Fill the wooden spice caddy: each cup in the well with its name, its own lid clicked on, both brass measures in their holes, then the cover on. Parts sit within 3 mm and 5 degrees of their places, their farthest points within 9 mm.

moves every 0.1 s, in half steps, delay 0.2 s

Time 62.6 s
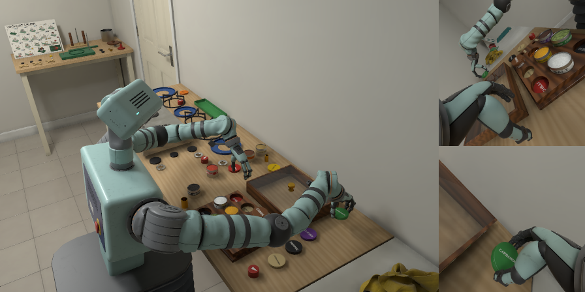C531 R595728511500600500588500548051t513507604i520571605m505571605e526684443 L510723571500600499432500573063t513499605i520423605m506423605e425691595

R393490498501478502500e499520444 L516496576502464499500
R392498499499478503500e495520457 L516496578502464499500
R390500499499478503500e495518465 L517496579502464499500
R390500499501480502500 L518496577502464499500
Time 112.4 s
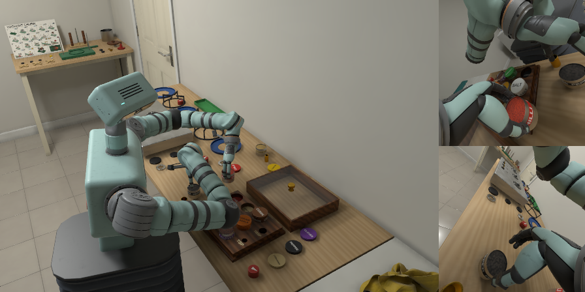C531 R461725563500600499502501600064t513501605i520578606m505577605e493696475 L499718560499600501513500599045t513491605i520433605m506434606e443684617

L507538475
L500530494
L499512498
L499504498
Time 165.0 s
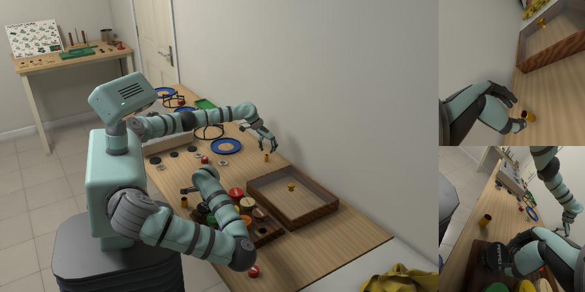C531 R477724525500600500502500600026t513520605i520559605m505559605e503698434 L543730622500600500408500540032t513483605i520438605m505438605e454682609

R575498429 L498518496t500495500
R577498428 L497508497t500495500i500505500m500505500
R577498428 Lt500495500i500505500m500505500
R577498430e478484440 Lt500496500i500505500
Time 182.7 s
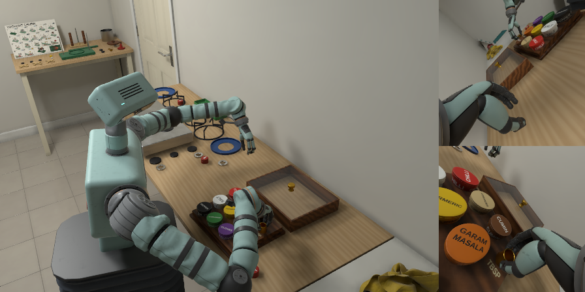C531 R526732499500600500572500569019t514524604i520556605m505556605e497698410 L520723613500600500444500583027t513481605i520441605m505441605e438681620

hold
Rt501509498i499495499m500496499
Rt499500500i500499500m500499500
Rt500499500i500501500m500501500
Rt500499500i500502500m500502500
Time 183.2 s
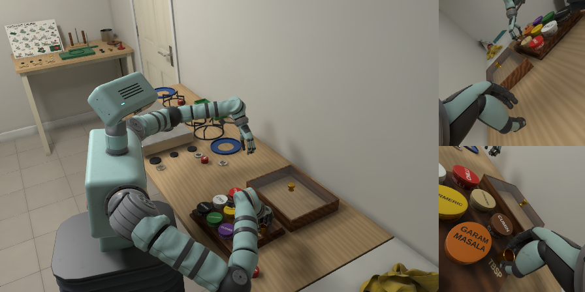C531 R526733499500600500572500569020t513524604i520556605m505556605e497698410 L520723613500600500444500583027t513481605i520441605m505441605e438681620

Rt500499500i500503500m500503500
Rt500498500i500503500m500503500
Rt500493500i500506500m500506500
Ri500504500m500504500
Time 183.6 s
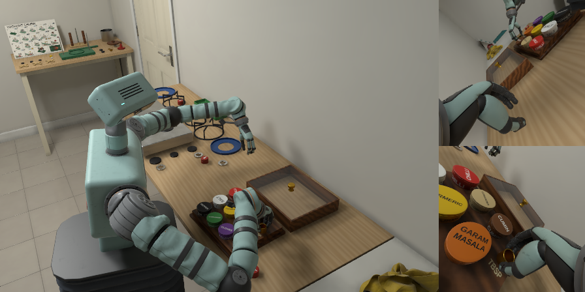C531 R526733499500600500572500569025t513522605i520559605m505559605e497698410 L520723613500600500444500583027t513481605i520441605m505441605e438681620

Rm500503500
hold
hold
hold
hold
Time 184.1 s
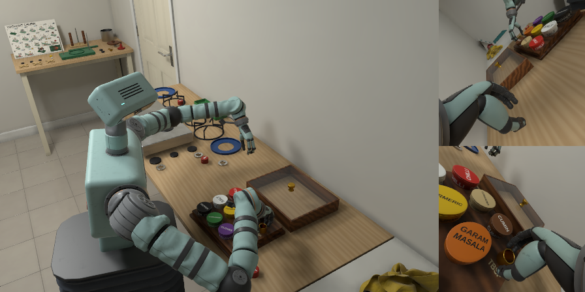C531 R526733499500600500572500569036t513515605i520563605m505563605e497698410 L520723613500600500444500583027t513481605i520441605m505441605e438681620

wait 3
R497486499500504500500
R497464499502510499500
R502438506502514499500t500498500i500502500m500502500
R512416519500518500500
R525420540500520500500
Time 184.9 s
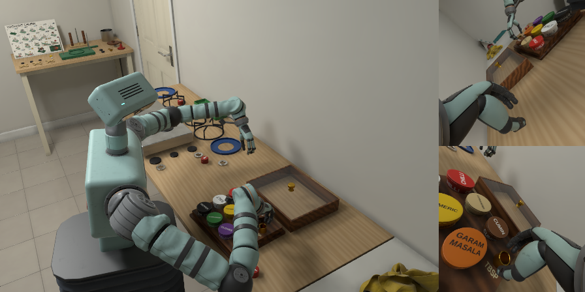C531 R526728500500600500576500566036t513515605i520563605m505563605e498696410 L520723613500600500444500583027t513481605i520441605m505441605e438681620

R542444565500522500500
R553468582500522500500 L499498498
R557486587500520500500
R559494588499520498500
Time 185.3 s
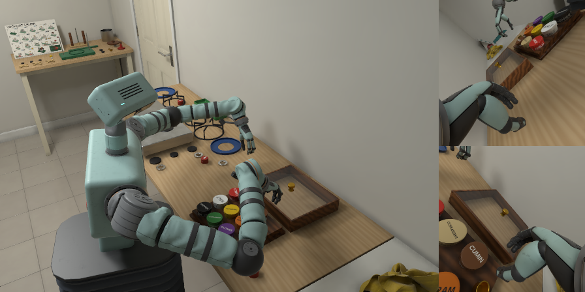C531 R533714511500600500585500553039t513513605i520565605m505565605e506687423 L520723613500600500444500583027t513481605i520441605m505441605e438681620

R559496588501522497500
R558498589503522497500
R558498589503522497500
R552500580501520497500
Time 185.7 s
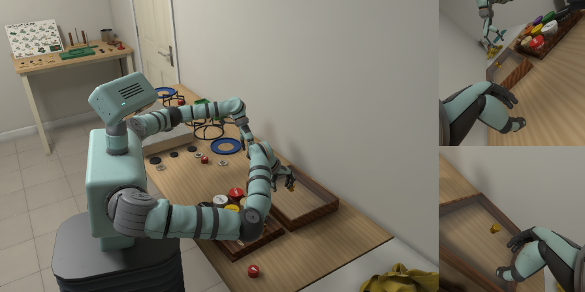C531 R547713531499600500592501538039t513513605i520565605m505565605e508683447 L520723613500600500444500583027t513481605i520441605m505441605e438681620

R544506566501516497500
R528510543501510497500
R510512515
R501510497
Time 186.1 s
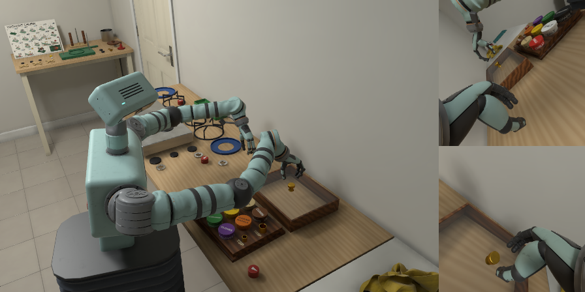C531 R558714548499600500597502525039t513513605i520565605m505565605e502675473 L520723613500600500444500583027t513481605i520441605m505441605e438681620

hold
hold
hold
hold
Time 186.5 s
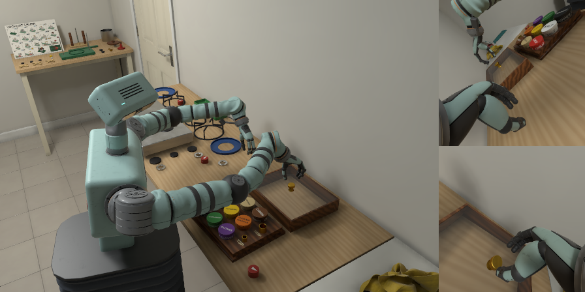C531 R559716549500600500597500524039t513513605i520565605m505565605e500674477 L520723613500600500444500583027t513481605i520441605m505441605e438681620

hold
R498496494
R497496493
hold
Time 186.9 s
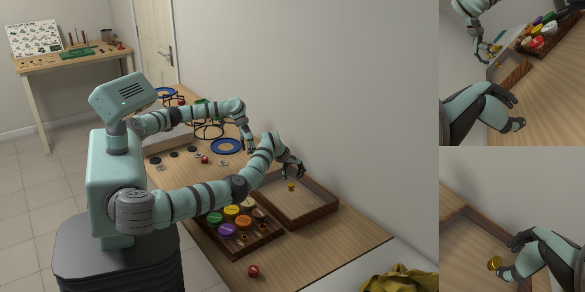C531 R559716549500600500597500524039t513513605i520565605m505565605e500674477 L520723613500600500444500583027t513481605i520441605m505441605e438681620

hold
hold
R497510497
R498526496
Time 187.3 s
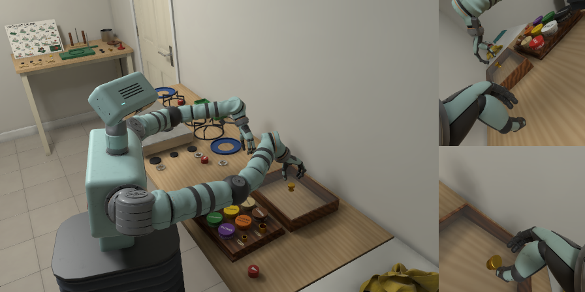C531 R559716549500600500597500524039t513513605i520565605m505565605e500675477 L520723613500600500444500583027t513481605i520441605m505441605e438681620

R498536496
R497540497
R497534497
R497522497
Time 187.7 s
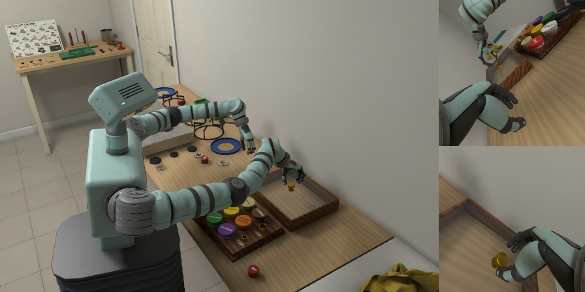C531 R559723549500600500597500524039t513513605i520565605m505565605e499677477 L520723613500600500444500583027t513481605i520441605m505441605e438681620

R496510495
hold
hold
Rt500503500i500497500m500497500
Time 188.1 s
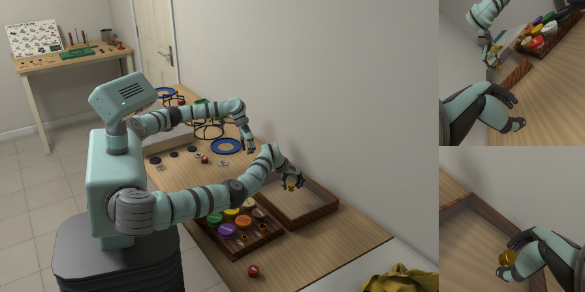C531 R559728549500600500597500524039t513513605i520565605m505565605e498680478 L520723613500600500444500583027t513481605i520441605m505441605e438681620

Rt500506500i500495500m500495500
Ri500495500m500495500
Rt500505500i500494500m500495500
Rt500504500i500494500m500495500
Rt500504500i500494500m500495500
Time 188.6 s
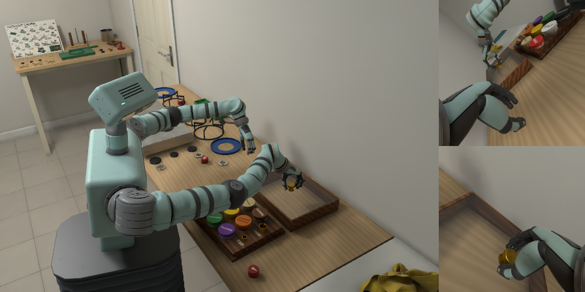C531 R559728549500600500597500524030t513518605i520561605m505561605e498680478 L520723613500600500444500583027t513481605i520441605m505441605e438681620

Rt500504500i499494500m500495500
Rt500505500i499494500m500495500
Rt500499500i500494500m500495500
Rt500499500i500499500m500495500
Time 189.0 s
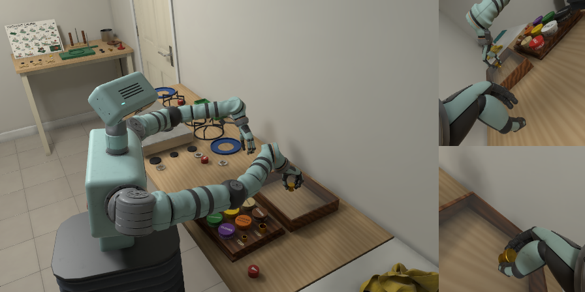C531 R559728549500600500597500524020t513522605i520554606m505555605e498680478 L520723613500600500444500583027t513481605i520441605m505441605e438681620

Ri500500499m500495500
Rt500503500i499496499m500499500
Rt500507499i499494499m500498499
Rt500508498m500498498
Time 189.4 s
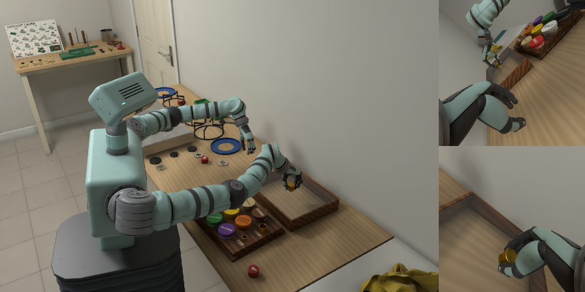C531 R559728549500600500597500524019t513520605i520553606m505550606e498680478 L520723613500600500444500583027t513481605i520441605m505441605e438681620

hold
Ri499494498
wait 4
R496492495
hold
hold
R497488497
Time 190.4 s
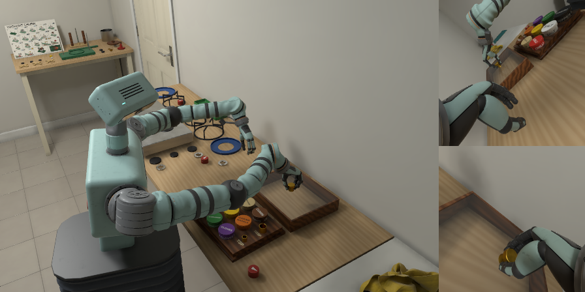C531 R559728549500600500597500524016t513522604i520551606m505550605e498680478 L520723613500600500444500583027t513481605i520441605m505441605e438681620

R497484497
R496478495
R496470495t501508498
R496454495i499494498
R494442496t502509498
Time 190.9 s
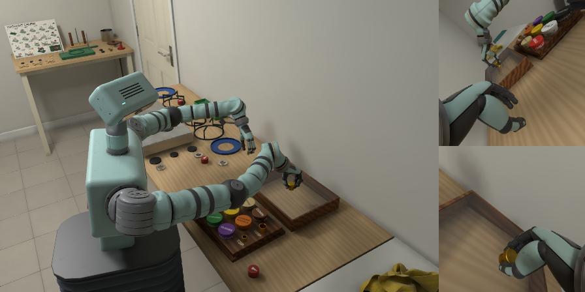C531 R559726549500600500597500524016t512522604i520551606m505550605e499679478 L520723613500600500444500583027t513481605i520441605m505441605e438681620

R494438496m500497499
R496438495
R497440497
R497448497
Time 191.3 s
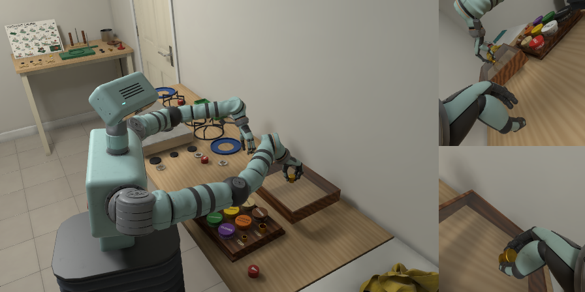C531 R559715549500600500597500524015t513522604i520551606m506550605e501674477 L520723613500600500444500583027t513481605i520441605m505441605e437681620

R496462495e502478504
R496474495e499484503
Re498492505
hold
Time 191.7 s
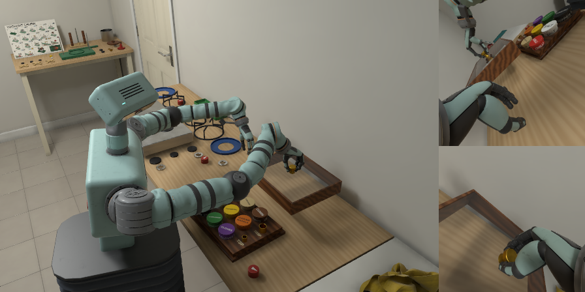C531 R559706549500600500597500524015t513522604i520550606m506550605e501670477 L520723613500600500444500583027t513481605i520441605m505441605e438681620

hold
hold
hold
hold
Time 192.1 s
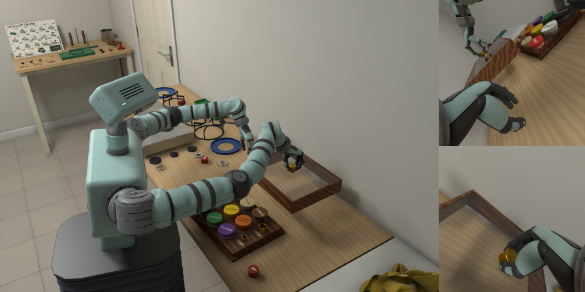C531 R559705549500600500597500524015t513522604i520550606m506550605e501670477 L520723613500600500444500583027t513481605i520441605m505441605e438681620

hold
R496494495
Ri499494498m500499499
R496494495
hold
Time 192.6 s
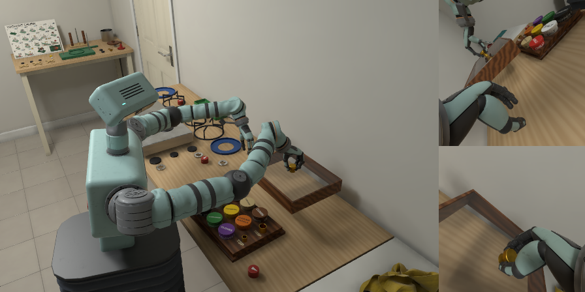C531 R559706549500600500597500524015t513522604i520550605m506550605e501670477 L520723613500600500444500583027t513481605i520441605m505441605e437681620

hold
R488492492
R477492486
R462494476500498500500
R451494470
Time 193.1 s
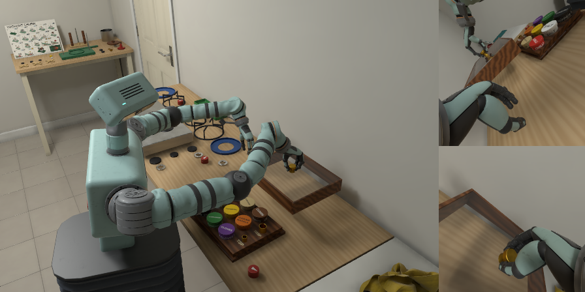C531 R558706549500600500597500524015t513523604i521550605m506550605e502670476 L520723613500600500444500583027t513481605i520441605m505441605e437681620

R440494464e515522453
R433494458498498501500
R429494458
R429494458498498501500
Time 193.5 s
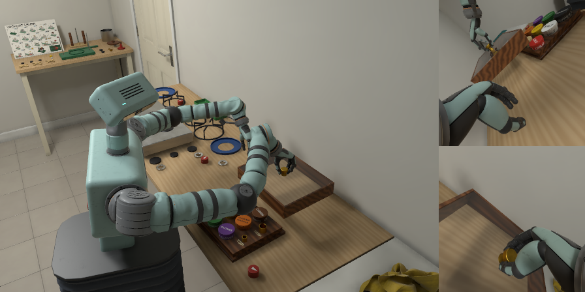C531 R549706543500600500597499525015t513523604i521551605m506550605e505676465 L520723613500600500444500583027t513481605i520441605m505441605e437681620

R429496458
R429496458499498503500
R429494458497498503500
R427494458
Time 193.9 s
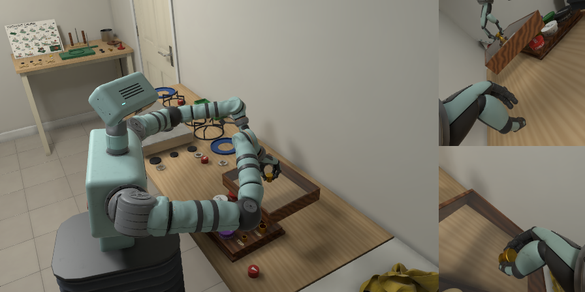C531 R533706534501600500596499527015t513523604i521550605m506551605e507681455 L520723613500600500444500583027t513481605i520441605m505441605e438681620

R427496458499498503500
R430496459499498503500
R434498460496498502500
R437500463
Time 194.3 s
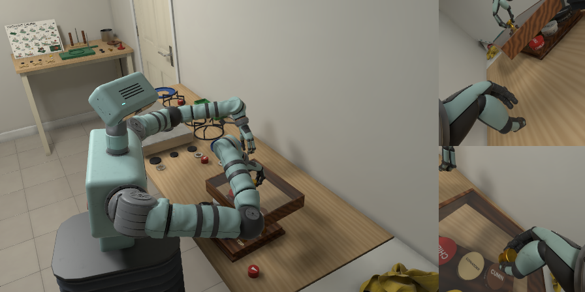C531 R518706525500600499596500528015t513523604i521550605m506551605e509681448 L520723613500600500444500583027t513481605i520441605m505441605e438681620

R449504471
R466508479499498503500
R480506489e497512497
R491502495498500501500
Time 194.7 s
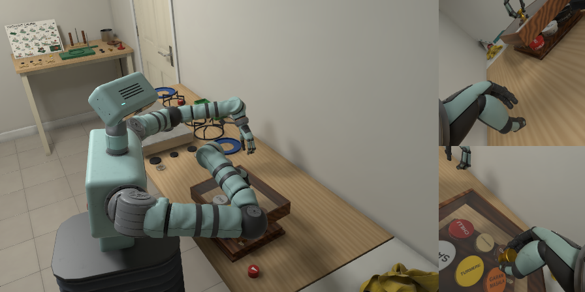C531 R505708518501600498596500529015t513523604i521550605m506551605e510676443 L520723613500600500444500583027t513481605i520441605m505441605e438681620

R497498497
hold
hold
hold
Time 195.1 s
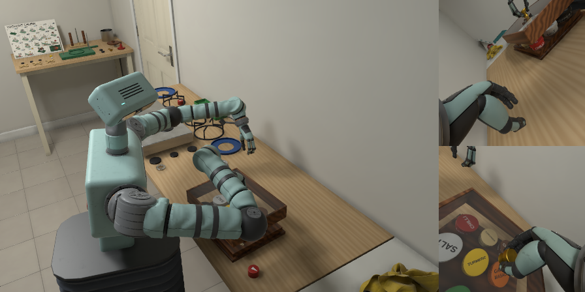C531 R503710517500600497595501530015t513523604i521550605m506551605e510678443 L520723613500600500444500583027t513481605i520441605m505441605e438681620

hold
R499494498
R500494500
hold
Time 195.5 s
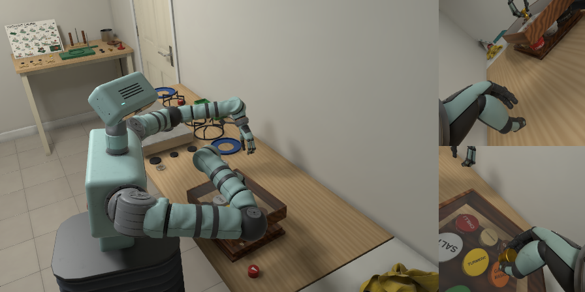C531 R503710517500600497595501530015t513523604i521550605m506551605e510678443 L520723613500600500444500583027t513481605i520441605m505441605e438681620

hold
hold
R498494494
R497498493502502499500
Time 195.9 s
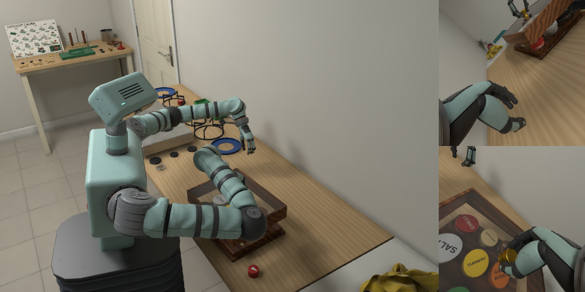C531 R503710517500600497595501530015t513523604i521550605m506551605e510678443 L520723613500600500444500583027t513481605i520441605m505441605e438681620

R496500491
R496500491502502499500
R497500493502502499500
R496502495502502499500
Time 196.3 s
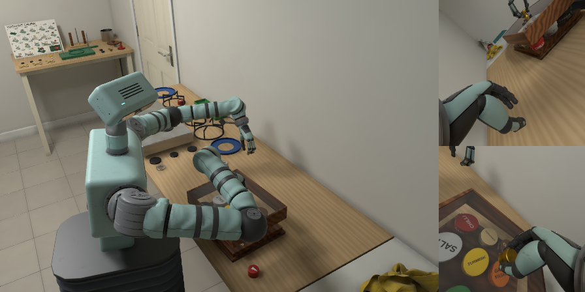C531 R503711516500600498596501529015t513523604i521550605m506551605e510679442 L520723613500600500444500583027t513481605i520441605m505441605e438681620

R496504495
R498504494502500499500
R498504494
R496504495504500498500
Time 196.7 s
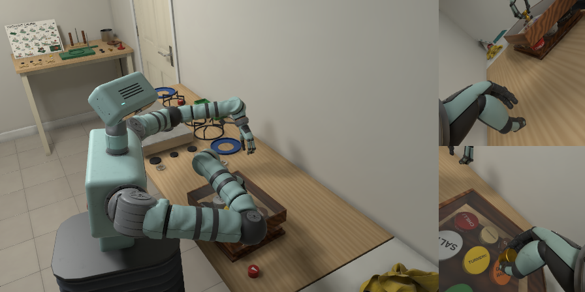C531 R502712515500600499596500528015t513523604i521550605m506551605e509680441 L520723613500600500444500583027t513481605i520441605m505441605e438681620

R496506495
R496506495
R497504497
R499504498
